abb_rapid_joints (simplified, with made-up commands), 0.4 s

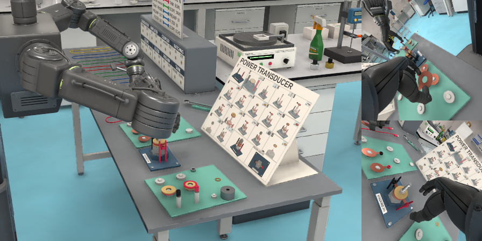R joints 77 48 -97 131 38 -66 66, 428 -82 119, 0 -2 -100, 88 47 -1, 54, tips 13 6 105, 20 72 105, 5 72 105, -9 34 56, -18 33 50. L joints 96 63 -120 113 119 -44 -66, 406 191 99, 0 1 -100, 9 100 1, 20, tips 14 -16 91, 14 -60 92, 6 -37 54, -9 -34 50, -18 -33 45. Torso joints 784. Base. Camera 9 -1325 753, 32 85 -41, 94 -35 2
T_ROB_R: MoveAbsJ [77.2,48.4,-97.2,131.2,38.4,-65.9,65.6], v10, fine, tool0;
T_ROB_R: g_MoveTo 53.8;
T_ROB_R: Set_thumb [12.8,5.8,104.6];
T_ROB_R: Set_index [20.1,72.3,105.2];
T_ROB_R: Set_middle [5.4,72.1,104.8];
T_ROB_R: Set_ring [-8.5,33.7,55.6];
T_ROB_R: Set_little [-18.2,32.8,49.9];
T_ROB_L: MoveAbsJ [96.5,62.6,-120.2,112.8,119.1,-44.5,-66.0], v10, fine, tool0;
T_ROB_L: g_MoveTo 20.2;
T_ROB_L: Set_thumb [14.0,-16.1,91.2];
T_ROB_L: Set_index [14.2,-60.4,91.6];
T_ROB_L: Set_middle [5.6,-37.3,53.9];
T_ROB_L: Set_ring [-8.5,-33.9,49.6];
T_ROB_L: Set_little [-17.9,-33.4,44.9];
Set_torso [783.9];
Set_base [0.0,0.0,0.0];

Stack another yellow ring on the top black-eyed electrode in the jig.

T_ROB_R: MoveAbsJ [75.0,68.9,-99.9,127.8,39.2,-49.3,55.2], v300, fine, tool0;
T_ROB_R: Set_index [20.1,72.5,105.2];
T_ROB_R: Set_middle [5.3,71.4,104.8];
T_ROB_R: Set_ring [-8.6,33.8,55.7];
T_ROB_R: Set_little [-17.6,32.8,49.0];
T_ROB_L: MoveAbsJ [103.8,50.2,-123.3,126.8,68.4,-31.6,23.5], v300, fine, tool0;
T_ROB_L: g_MoveTo 5.0;
T_ROB_L: Set_thumb [14.3,-19.6,90.2];
T_ROB_L: Set_index [14.8,-56.0,90.1];
T_ROB_L: Set_middle [5.6,-37.4,54.0];
T_ROB_L: Set_ring [-8.8,-34.1,49.4];
T_ROB_L: Set_little [-17.9,-34.4,43.9];
